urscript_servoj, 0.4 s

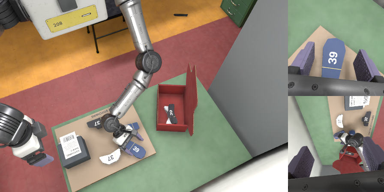R joints 97 44 -83 92 96 -98 136, 569 -241 501, 5 6 -100, -100 -6 -6, 94. L joints 48 5 -85 66 0 -83 -76, 591 34 97, 67 37 -64, 49 -87 0, 75. Torso joints 544. Base. Camera 840 -42 1108, -41 21 -89, 44 90 0
servoj([1.6941, 0.7643, -1.4407, 1.6071, 1.6696, -1.7031, 2.3676]) # right
rq_move(0) # right
servoj([0.8322, 0.0917, -1.4748, 1.1587, -0.0061, -1.4500, -1.3268]) # left
rq_move(51) # left
set_torso([0.544])
set_base([0.000, 0.000, 0.0000])

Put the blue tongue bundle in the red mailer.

servoj([0.8134, 0.0676, -1.4911, 1.0461, -0.0266, -1.3391, -1.3170]) # left
